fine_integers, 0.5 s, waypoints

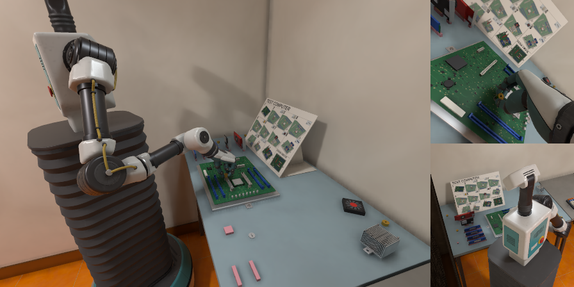R 345 -361 55, 4 0 -100, 96 -27 4, 9, tips 15 36 124, 24 59 125, 6 60 125, -9 40 58, -21 39 53. Base. Camera -132 -881 510, 58 70 -41, 75 -66 -6
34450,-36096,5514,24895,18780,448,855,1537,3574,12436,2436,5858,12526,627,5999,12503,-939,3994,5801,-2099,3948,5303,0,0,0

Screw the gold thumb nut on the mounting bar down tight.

34617,-36242,5553,30993,2306,15,0,1444,5013,11941,2239,5069,12329,626,5351,12291,-1006,4174,5625,-2116,4083,5163,-4,-6,-3
